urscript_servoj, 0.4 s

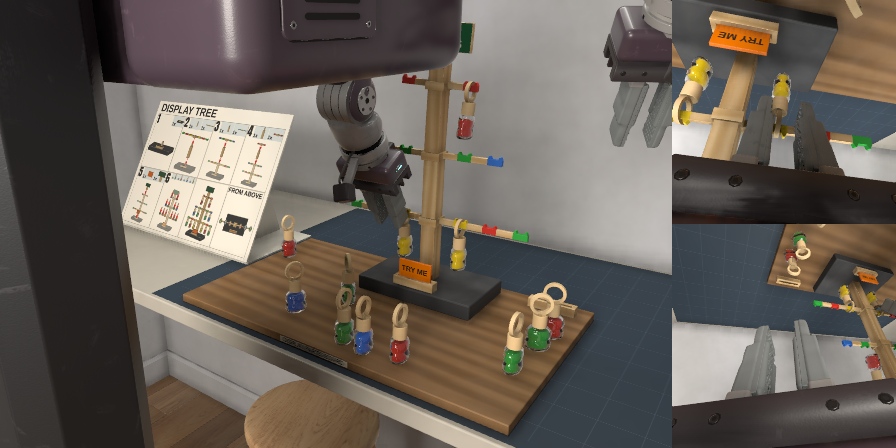R joints 38 21 38 119 -73 -29 8, 357 -284 327, 43 26 -86, -49 87 2, 21. L joints -24 56 44 82 22 -33 2, 447 69 145, 50 0 -86, 0 100 0, 23. Torso joints 981. Base. Camera -295 -415 432, 74 59 -32, 62 -78 -1
servoj([0.6558, 0.3590, 0.6577, 2.0793, -1.2804, -0.5136, 0.1333]) # right
rq_move(197) # right
servoj([-0.4178, 0.9815, 0.7730, 1.4386, 0.3867, -0.5725, 0.0334]) # left
rq_move(191) # left
set_torso([0.981])
set_base([0.000, 0.000, 0.0000])

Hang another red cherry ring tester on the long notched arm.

servoj([0.6517, 0.3572, 0.6590, 2.0795, -1.2758, -0.5126, 0.1328]) # right
servoj([-0.2315, 0.9165, 0.8653, 1.5169, 0.1616, -0.6792, 0.0492]) # left
set_base([0.000, 0.000, 0.0001])
